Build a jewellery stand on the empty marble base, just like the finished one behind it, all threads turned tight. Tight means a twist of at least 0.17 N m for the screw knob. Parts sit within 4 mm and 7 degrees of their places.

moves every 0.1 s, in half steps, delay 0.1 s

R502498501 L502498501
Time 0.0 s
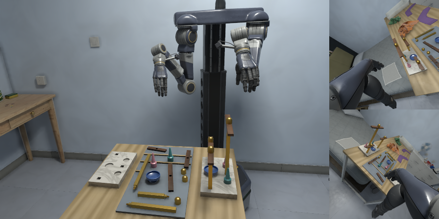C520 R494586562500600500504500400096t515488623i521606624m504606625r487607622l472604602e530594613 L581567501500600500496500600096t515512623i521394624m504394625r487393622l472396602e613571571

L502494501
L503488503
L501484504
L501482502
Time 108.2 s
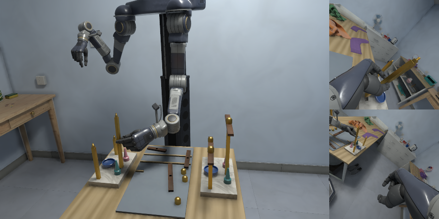C520 R376551605500600500479501402015t515526624i515568625m506543574r490541566l479539559e408563658 L447612472406525522522497598003t515467624i516443626m506455563r490457556l478459551e514575558

L502498501510498499500
L502498501506498498500
L502498501
hold
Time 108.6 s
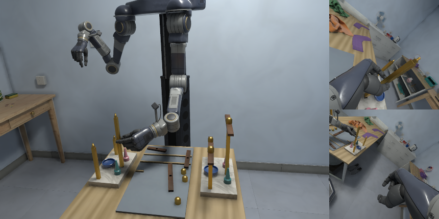C520 R376551605500600500479501402015t515526624i515568625m506543574r490541566l479539559e408563658 L447612472405524522521492598003t515467624i516443626m506455563r490457556l478459551e514575559

L502498499501500502500
hold
hold
L502498501
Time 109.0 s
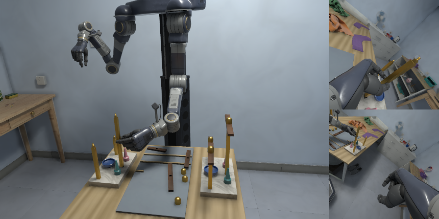C520 R376551605500600500479501402015t515526624i515568625m506543574r490541566l479539559e408563658 L447612472405523522521492598003t515467624i516443626m506455563r490457556l478459551e514575559

L501500504
hold
L501500504
hold
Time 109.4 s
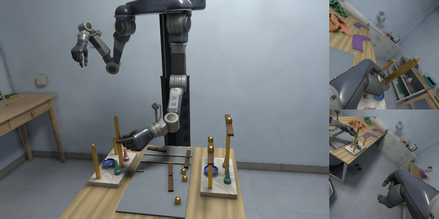C520 R376551605500600500479501402015t515526624i515568625m506543574r490541566l479539559e408563658 L447612473405523522521492598003t515467624i516443626m506455563r490457556l478459551e514575559

hold
hold
L502500501
L505500503
hold
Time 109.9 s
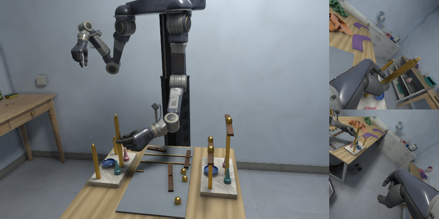C520 R376551605500600500479501402015t515526624i515568625m506543574r490541566l479539559e408563658 L447613473405523522521492598003t515467624i516443626m506455563r490457556l478459551e514575559

L502500501
hold
L502502499
hold
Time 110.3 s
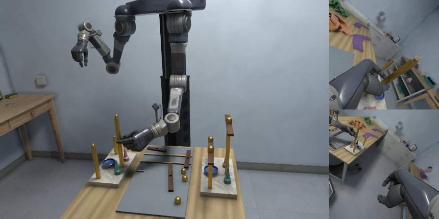C520 R376551605500600500479501402015t515526624i515568625m506543574r490541566l479539559e408563658 L447613473405523522521492598003t515467624i516443626m506455563r490457556l478459551e514575559

L502502501
L502502501
L501502502
hold
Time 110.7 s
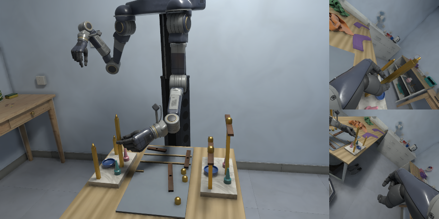C520 R376551605500600500479501402015t515526624i515568625m506543574r490541566l479539559e408563658 L447614473405523522521492598003t515467624i516443626m506455563r490457556l478459551e514575559

hold
hold
L502502499502502499500
L501504498
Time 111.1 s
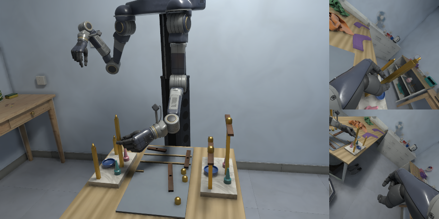C520 R376551605500600500479501402015t515526624i515568625m506543574r490541566l479539559e408563658 L447614473405523523521491597003t515467624i516443626m506455563r490457556l478459551e514575558

L501510498502500499500
L502514499
L502514501
L502508501
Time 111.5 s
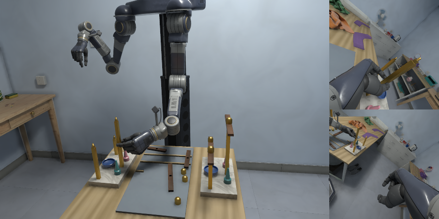C520 R376551605500600500479501402015t515526624i515568625m506543574r490541566l479539559e408563658 L447617473406523523521491597003t515467625i516443626m506455563r490457556l478459551e513575557

L502504501
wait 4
Lt500493498i501508498
Lt499500500i500501500
Lt500502500i500499500
Lt500502500i500497500
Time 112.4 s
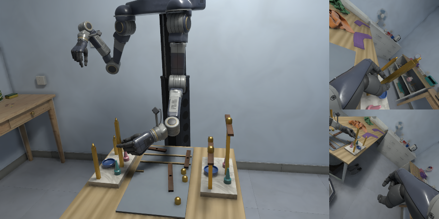C520 R376551605500600500479501402015t515526624i515568625m506543574r490541566l479539559e408563658 L447617473405523523521491597004t515468625i516443627m506455563r490457556l478459551e513575557

Lt500503500i499496500
Lt500507500i499490499m500500502r500501502l500501501
Lt500506500i499491499m500499504r500500504l500501504
L502498499t500502499i500494499m500500505r500502505l500501503
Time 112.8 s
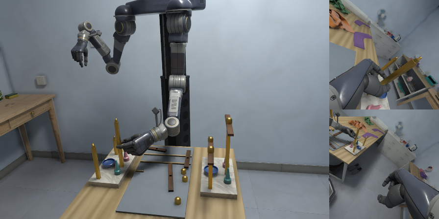C520 R376551605500600500479501402015t515526624i515568625m506543574r490541566l479539559e408563658 L447618473406523523521490597013t515474625i515436626m506455564r490458557l478459552e513575557

L508496498m500502507r500501503l501501505
L516494498t500499500r500500502l501501504
L526490495m500501504r500500502l501501504
L533486493r500500502l500500502
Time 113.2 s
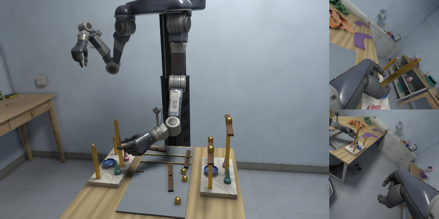C520 R376551605500600500479501402015t515526624i515568625m506543574r490541566l479539559e408563658 L449617472406523523521490597015t515474624i515432625m507457571r490459562l479461557e513575557

L529488494m500500502r500500502
L520494497r500500502l500500501
L510496499
Lr500501501
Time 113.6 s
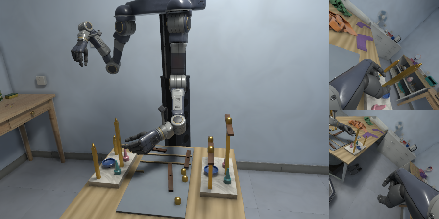C520 R376551605500600500479501402015t515526624i515568625m506543574r490541566l479539559e408563658 L454615471406523523521490597015t515474625i515432625m507457573r490459564l478461559e513575557

Lr500501501
hold
hold
hold
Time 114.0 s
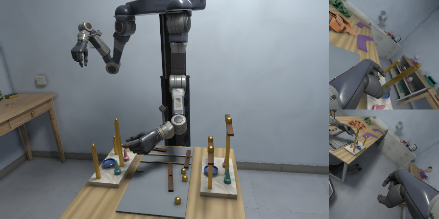C520 R376551605500600500479501402015t515526624i515568625m506543574r490541566l479539559e408563658 L454615471406523523521491597015t515474625i515432625m507457574r490460566l478461560e513575557

Lt500507501i499492502
Lt500520502i499479502
Lt500531500i500472500
Lt500530497i501473496
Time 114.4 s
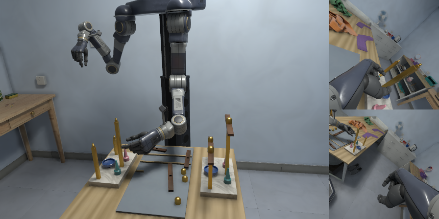C520 R376551605500600500479501402015t515526624i515568625m506543574r490541566l479539559e408563658 L454615471406523523521490597028t515482626i514422627m507457574r490460566l478461560e513575557

hold
hold
hold
hold
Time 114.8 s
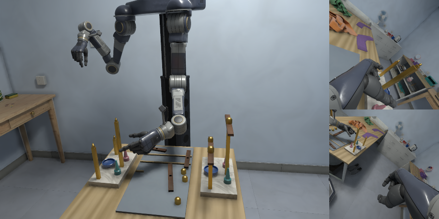C520 R376551605500600500479501402015t515526624i515568625m506543574r490541566l479539559e408563658 L454615471406523523521490597069t515512623i515399625m507457574r490460566l478461560e513575557

L502492501499504498500t500494501i499506500
L502484501499510496500t500489501i499511500
L503474503498520494500t500486501i500509500
L504464505497528490500t500488496i500504497
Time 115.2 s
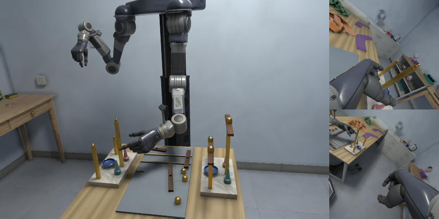C520 R376551605500600500479501402015t515526624i515568625m506543574r490541566l479539559e408563658 L455613471407526528527490596056t515503624i514409627m507457574r490460566l478461560e513575554

L506456507494532487500t500489490i500507488
L506454507494534487500t501488483i501511482
L504452507495534489500t501490486i502510485
L504452507493534490500t501488492i502509493
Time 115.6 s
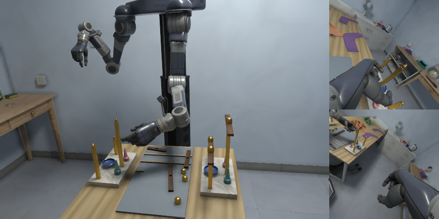C520 R376551605500600500479501402015t515526624i515568625m506543574r490541566l479539559e408563658 L456604473420535548548490587033t516487611i515421611m507457574r490460566l478461560e511574546

L504454507491536490500t499499499i499500501
L504452507491536490500t500495499i500504499m500500498r500500498l501500498
L505452509491536490500i500504499m500500501r500500501l501500500
L503452510489536491500t501496499r500500501
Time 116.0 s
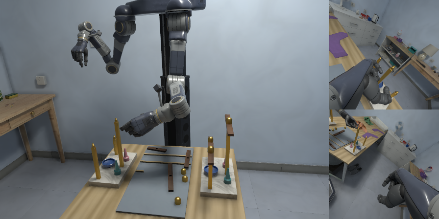C520 R376551605500600500479501402015t515526624i515568625m506543574r490541566l479539559e408563658 L457595475436543563567491574025t516481607i516425609m507457573r490460565l479461559e510572538

L501452510490536492500t500501500i500501500l500500501
L503452510488534493500t500500499i500502499m500500499r500500499l500500499
L503454512488534493500t501500500i500501500m500499500r500501500l499500500
L504456513488536495500t500499500i500502500r500501500l501500500
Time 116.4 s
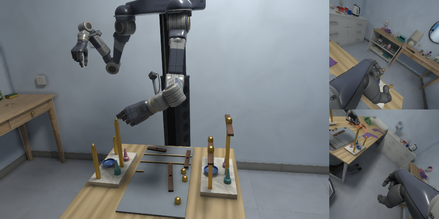C520 R376551605500600500479501402015t515526624i515568625m506543574r490541566l479539559e408563658 L458585478458553574584491554020t516478606i517429607m507457574r490460566l479461559e509567528

L505464517488536495500t500497499i500503499m500500498r500500499l500500499
L508470523487534497500t500499500i500499500m499500500r500499500l501500500e505486474
L510476528487534497500e528490480
L513482534487534497500m500500501l500500501e546492479
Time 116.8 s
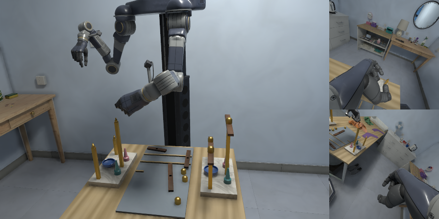C520 R376551605500600500479501402015t515526624i515568625m506543574r490541566l479539559e408563658 L460577481481562576595492531017t517476606i517432607m506456573r490460565l479461559e508564521

L517490539487534499500e553492483
L520496542488534501500e553492488
L519498545488536501500e549490489
L519500545488536501500e544488488
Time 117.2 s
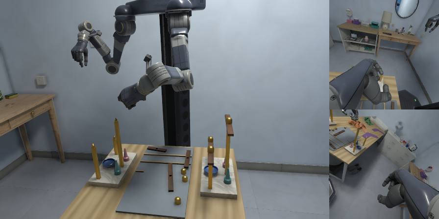C520 R376551605500600500479501402015t515526624i515568625m506543574r490541566l479539559e408563658 L464575489501570572600493505019t517476606i517429607m506456574r490460566l478461560e519562518

L518498543486534502500e541488491
L518500543487534504500e535488492
L518504541488534503500e529488492
L516508535489534505500e525488491
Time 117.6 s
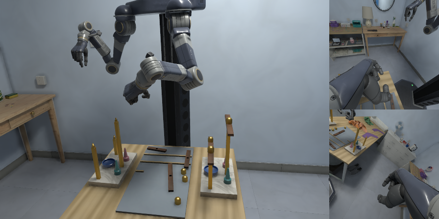C520 R376551605500600500479501402015t515526624i515568625m506543574r490541566l479539559e408563658 L469575498518577561598494479019t517476606i517429607m506456574r490460566l478461560e528560516

L512518530487534506500e523484487
L509526525487534506500e522480483
L507532519490534507500e519478480
L506538515490534509500e517476479
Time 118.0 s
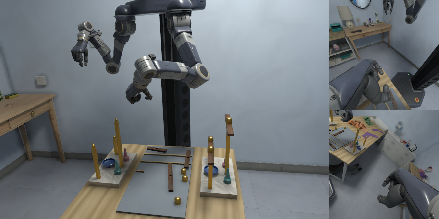C520 R376551605500600500479501402015t515526624i515568625m506543574r490541566l479539559e408563658 L472580504530583547589494454019t517476606i517429607m506456574r490460566l478461560e534556514

L506540513490534509500e514472477
L505542511490534509500e511470474
L505544511491534511500e505478480
L505544511491534513500e497492490
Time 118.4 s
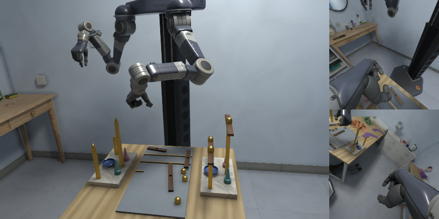C520 R376551605500600500479501402015t515526624i515568625m506543574r490541566l479539559e408563658 L473589507535588531574495433019t517476606i517429607m506456574r490460566l478461560e537550509

L505542511493534512500
L506542513493536512500
L506544513493536512500
L507542510493534512500
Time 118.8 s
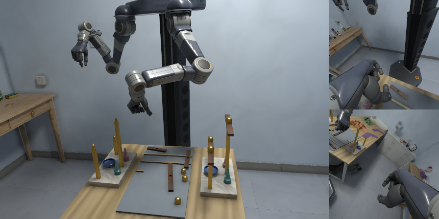C520 R376551605500600500479501402015t515526624i515568625m506543574r490541566l479539559e408563658 L474599508533593517553496415019t517476606i517429607m506456574r490460566l478461560e536550508

L507542510495534514500
L507544510497534513500
L507544510497534513500
L507542510498534515500
